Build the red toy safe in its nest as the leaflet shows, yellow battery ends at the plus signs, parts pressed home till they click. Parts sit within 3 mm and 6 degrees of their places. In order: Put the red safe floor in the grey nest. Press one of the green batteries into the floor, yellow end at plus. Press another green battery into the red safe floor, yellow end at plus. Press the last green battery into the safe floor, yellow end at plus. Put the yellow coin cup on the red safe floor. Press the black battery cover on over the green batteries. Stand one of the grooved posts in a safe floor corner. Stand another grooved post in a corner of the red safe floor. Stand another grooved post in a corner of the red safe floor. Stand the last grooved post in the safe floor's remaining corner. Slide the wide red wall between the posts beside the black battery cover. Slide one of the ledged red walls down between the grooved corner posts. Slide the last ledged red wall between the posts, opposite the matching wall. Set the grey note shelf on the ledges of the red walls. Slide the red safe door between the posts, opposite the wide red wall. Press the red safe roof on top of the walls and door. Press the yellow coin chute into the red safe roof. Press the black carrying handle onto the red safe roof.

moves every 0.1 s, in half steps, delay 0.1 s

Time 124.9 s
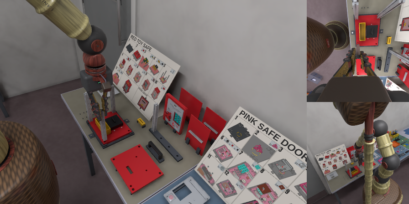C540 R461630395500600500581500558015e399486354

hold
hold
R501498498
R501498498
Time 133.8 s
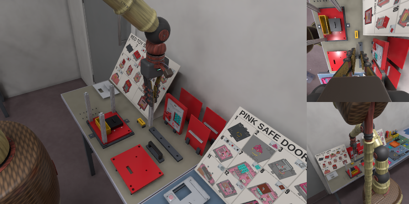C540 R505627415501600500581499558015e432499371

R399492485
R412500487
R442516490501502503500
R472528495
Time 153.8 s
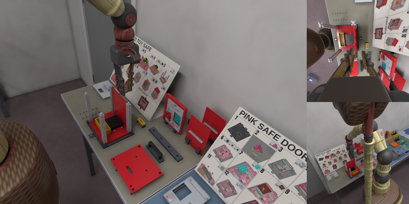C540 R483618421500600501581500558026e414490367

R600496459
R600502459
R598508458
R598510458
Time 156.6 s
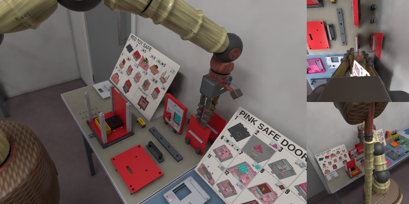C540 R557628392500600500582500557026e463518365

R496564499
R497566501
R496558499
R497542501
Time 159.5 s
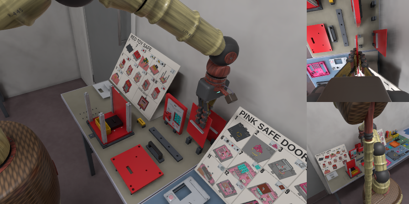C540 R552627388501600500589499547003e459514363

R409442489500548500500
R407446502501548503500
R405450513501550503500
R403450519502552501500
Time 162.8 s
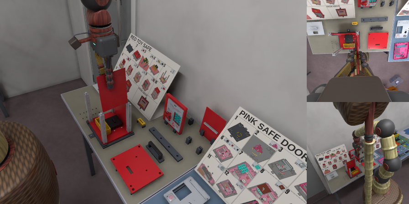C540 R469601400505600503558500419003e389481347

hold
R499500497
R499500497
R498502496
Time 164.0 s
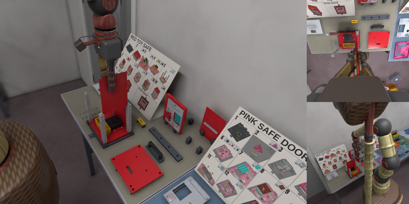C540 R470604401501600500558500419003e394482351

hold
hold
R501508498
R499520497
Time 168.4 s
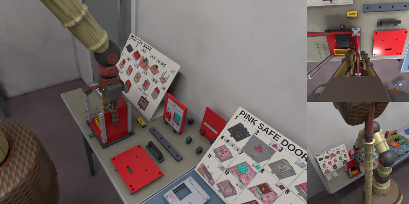C540 R470642401500600500558500419022e414493363

R499436497
R499434497500502500504
R506432499500508500500
R517432500500514500500
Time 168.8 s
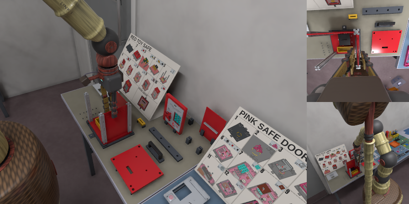C540 R470631401501600500558500418022e407488359

R545438501502524501500
R574450504502532501500
R596468507500540500500
R606484507500544500500
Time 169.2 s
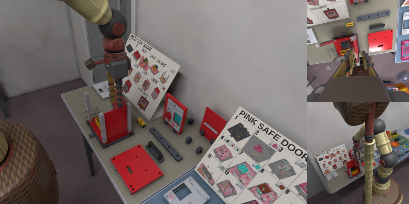C540 R481618402501600501541501409026e410487359

R609496506501546498500
R608502505502548497500
R606506507502550497500
R606508507502552497500
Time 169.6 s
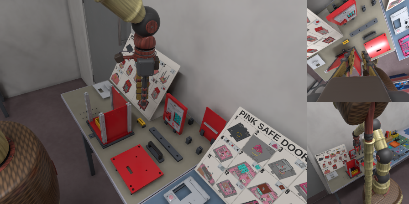C540 R501617404501600501512501401026e422491363

R606508507502552497500
R606506507502552497500
R606502507504550498500
R608500508505550496500
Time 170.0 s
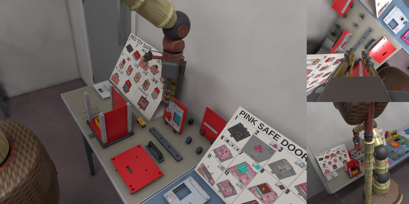C540 R524619406502600502474502403026e438499367

R610500509503550495500
R607502510502548497500
R607504510504546498500
R604510510504544498500
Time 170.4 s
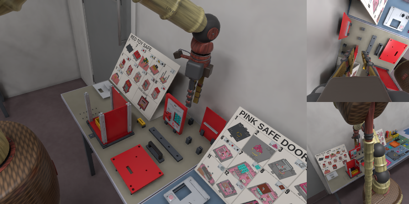C540 R547620408503600503442504419026e454511370

R597516510504538498500
R582520507502532497500
R553526504502522497500
R522528503502510497500
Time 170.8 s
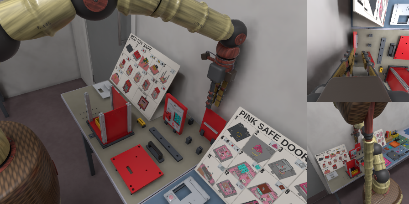C540 R568624409504600503421505439026e469526373

R501518503
hold
R496496502499500497500
hold
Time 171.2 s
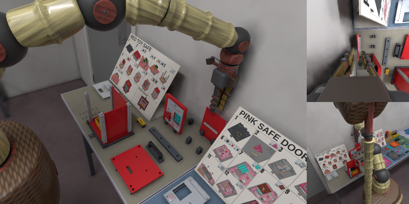C540 R571628410505600504419507442026e471530373

R497498501
hold
hold
R494494501
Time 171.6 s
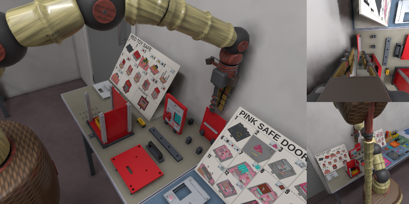C540 R571628410506600504419507442026e471530373

R493494500
R494494501
hold
R497496501
hold
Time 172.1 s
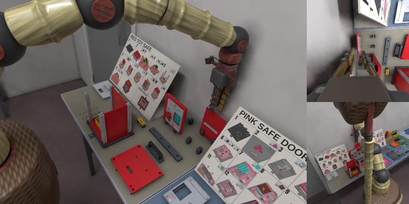C540 R571628410506600504419507442026e471530373

R496506499
R498528499498500503500
R498550499497500505500
R499568502
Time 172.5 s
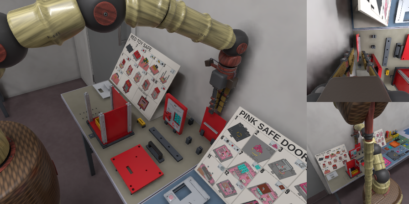C540 R571632410504600503418505442026e472532374

R497566501
R494552498
R495532497
hold
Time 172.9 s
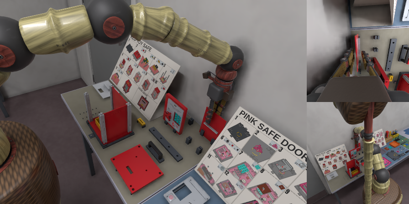C540 R571646410503600502418504442026e475539375

R497500501
hold
R497496501500500500474
hold
hold
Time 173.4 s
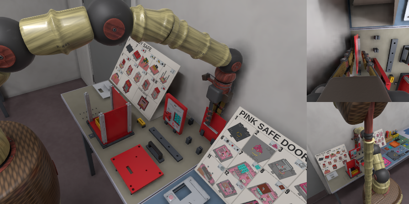C540 R571646410503600502418504442026e475540375

hold
hold
hold
hold
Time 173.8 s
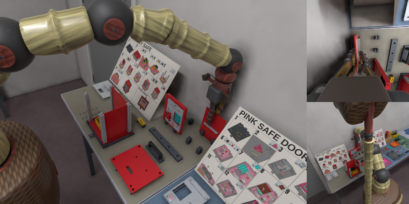C540 R571646410503600502418504442006e475540375

hold
hold
hold
hold
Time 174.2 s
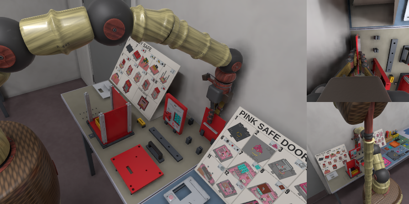C540 R571646410503600502419504442003e475540375

hold
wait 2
R497474501
R496450499
R496426499
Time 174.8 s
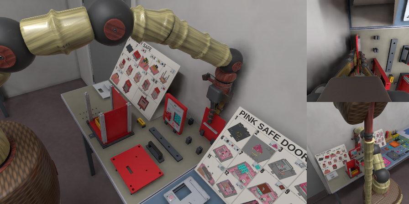C540 R571646410503600502419504442003e475539375

R494418501
R487406501
R477396502
R460392502
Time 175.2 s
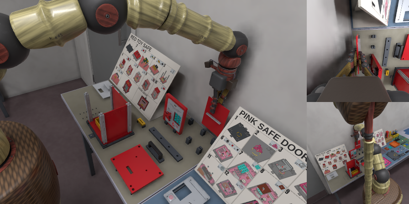C540 R570629410504600503418504442003e472531374

R446396502500498500500
R434404501500488500500
R424414502499476502500
R414422502497468501500
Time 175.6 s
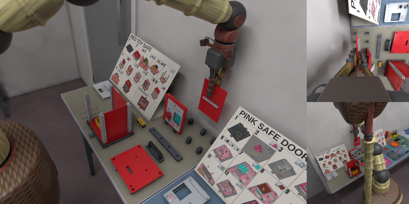C540 R558607410505600503422506438003e457511371

R408430503497466501500
R401440503497464501500
R398446504499462502500
R394452503499458502500
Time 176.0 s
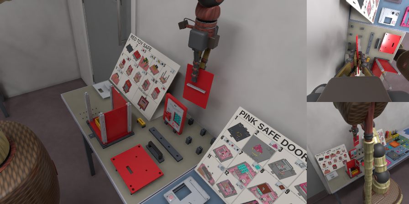C540 R542594411505600503437505422003e444500368

R392458502497458501500
R391464504497458501500
R390470505497456501500
R389474507499456502500
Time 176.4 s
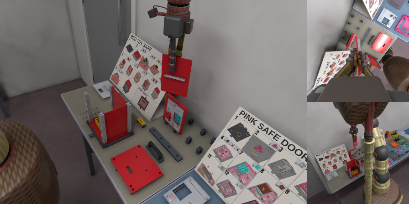C540 R517585412505600503466504406003e421487363

R387476506499456502500
R387480506497456501500
R388482509497456501500
R387488513499456502500
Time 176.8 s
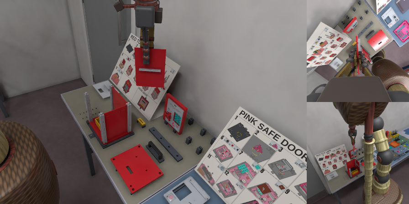C540 R494581413506600503497503400003e403481356

R390492517499456502500
R391498523497458501500
R395508530497460501500
R408524544499462502500
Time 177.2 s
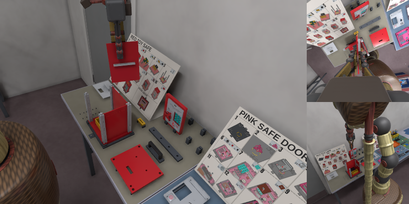C540 R474580417506600503524501403003e393479351

R421540553501464503500
R424546552499466502500
R423548539499468502500
R439546522502478501500
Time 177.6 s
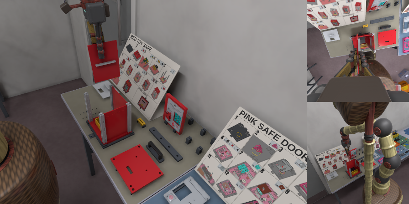C540 R456588427505600502548499412003e390480352

R462544506502488501500
R484528499
hold
R501498498502500501500
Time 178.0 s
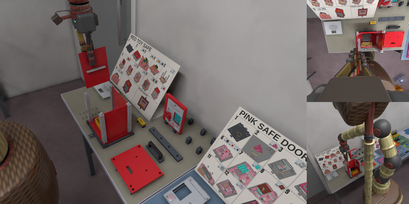C540 R447596430505600502558499418003e389481353

hold
hold
hold
hold
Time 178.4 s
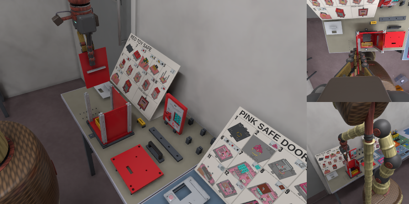C540 R448597430504600503558500418003e389481353

R502498497
R503498495
hold
hold
hold
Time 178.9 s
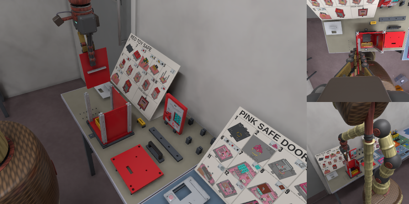C540 R448597430504600503558500418003e390481353

R499510497
R498522499
R499522497
R499514497
R498506496
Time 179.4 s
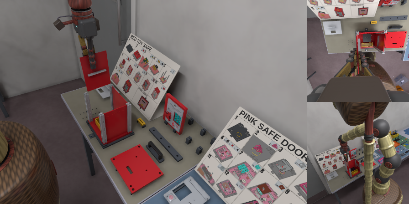C540 R448601431504600503558500418003e391481355

R498502496
R498500496
hold
R499500494
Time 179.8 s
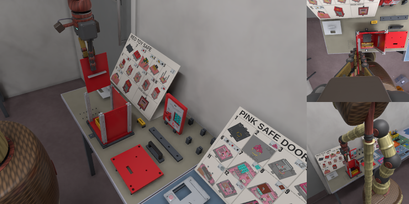C540 R448602430504600503558500418003e391482355

R499500494
R499500497498500503500
R503500499497500505500
R506502502496500507500
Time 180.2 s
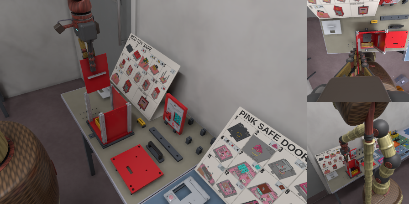C540 R448603430503600502558500418003e391482355

R506502502497500505500
Re509514511
R501496498
hold
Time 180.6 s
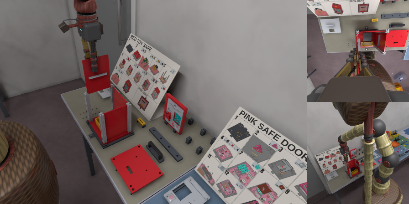C540 R449604431500600500558500418003e394483358

R499496497502500501500
hold
hold
hold
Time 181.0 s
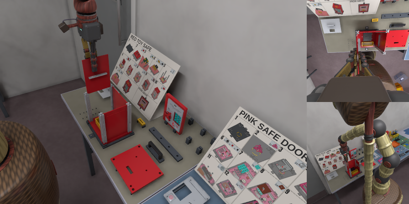C540 R449604431499600500558501418003e394483358

R498498496
R498508496
R499518497
R501524498
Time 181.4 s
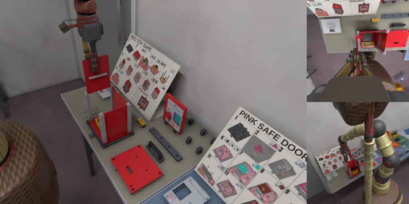C540 R449605431500600500558501418003e394483358

R499526497
R499526497
R499524494
R501522496
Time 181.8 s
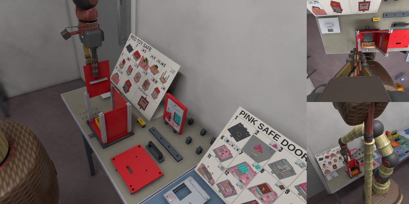C540 R449611431499600500558500418003e396484361

R499524497
R499526497
R499526497
R499524497
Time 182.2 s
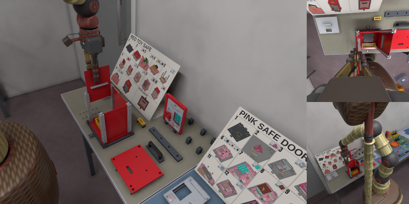C540 R449617431499600500558500418003e398486364

R499522497
R498524496
R498524496
R499526497
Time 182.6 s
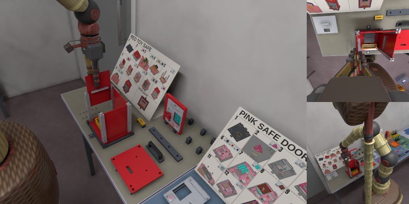C540 R449622431499600500558501418003e400487366

R499524497
R499524497
R501524496
R501524496
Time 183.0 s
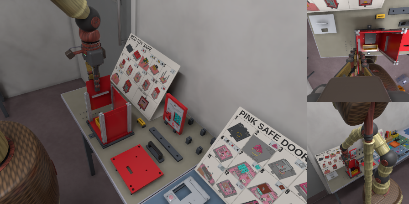C540 R449628431499600500558501418003e402489369

R498524496
R499524497
R499524497
R499524497
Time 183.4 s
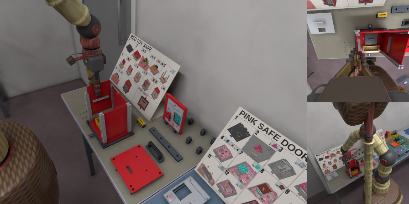C540 R449634431499600500558501418003e404491372

R499524497
R499524497
R499520497
R499512497
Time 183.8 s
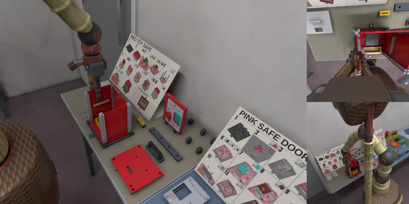C540 R449640431499600500558501418003e407493375

hold
hold
hold
R499498497500500500516
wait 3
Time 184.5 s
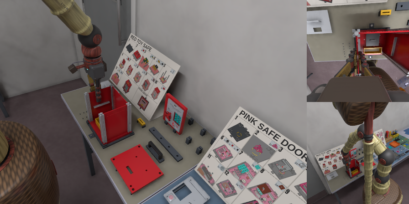C540 R449642431499600500558501418002e408494376

hold
hold
hold
hold
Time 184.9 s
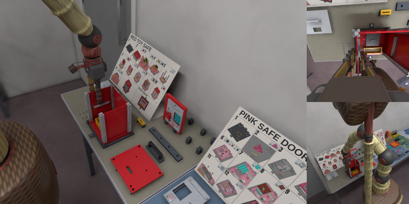C540 R449642431499600500558501418022e408494376

hold
hold
R499474497
R499450497
R499432497
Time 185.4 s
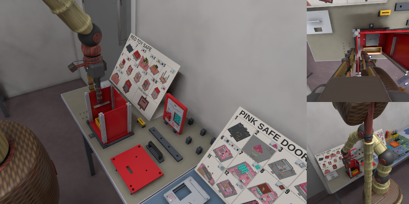C540 R449639431499600500558501418022e407494375

R499432497500498500504
R499432504500490500500
R499436516500480500500
R498456542499468502500
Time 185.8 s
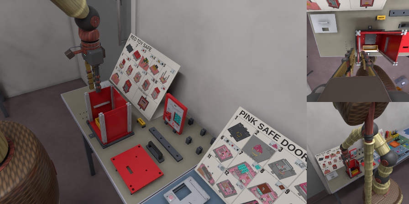C540 R449624433500600501563501423026e401488367

R497482568499456502500
R497514590498444499500
R496536599501436498500
R494548598502432501500
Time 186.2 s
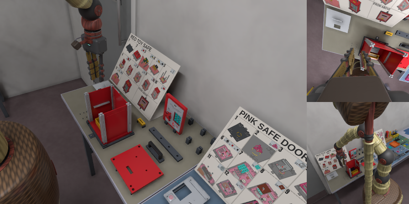C540 R449624448500600499585499447026e403490375

R495554593502428501500
R496556592503426499500
R496558592503426499500
R495558593504428501500
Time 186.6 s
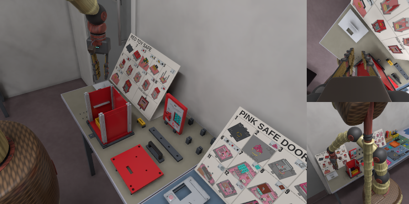C540 R448636468500600498600500496026e409500394

R495560593504432501500
R494568583504436501500
R494576566503442499500
R494572537503458499500
